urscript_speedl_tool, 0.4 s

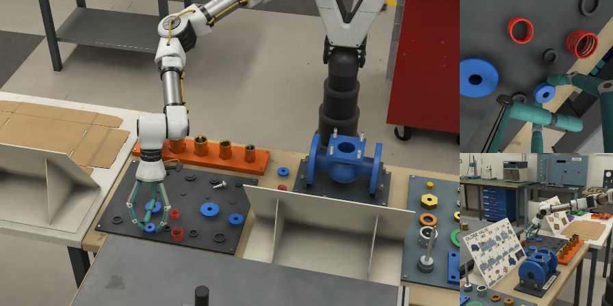R -250 1434 1376, -5 93 -37, -13 -38 -92, 54, tips 0 54 154, 20 13 198, -19 13 199. Base. Camera 1445, -1 65 76, 100 2 0

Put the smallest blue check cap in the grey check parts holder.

speedl(in_tool([0.001, -0.003, 0.008, -0.11, 0.00, 0.00]), a=5)
rq_move(198)
set_thumb([0.000, 0.000, 0.000])
set_index([0.000, 0.000, 0.000])
set_middle([0.000, 0.000, 0.000])
set_base([0.000, 0.000, 0.000])
